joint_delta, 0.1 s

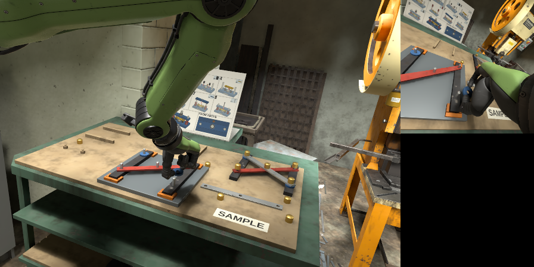R joints -51 118 129 -48 133, 432 -337 76, 12 5 -99, 95 -28 11, 13, tips 17 27 107, 17 65 108, 6 45 63, -10 43 56. Torso joints 719. Base. Camera -172 -614 427, 88 33 -34, 39 -92 10

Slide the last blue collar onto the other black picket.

R497537481554477487t500508496i501492496m500500500r500499501
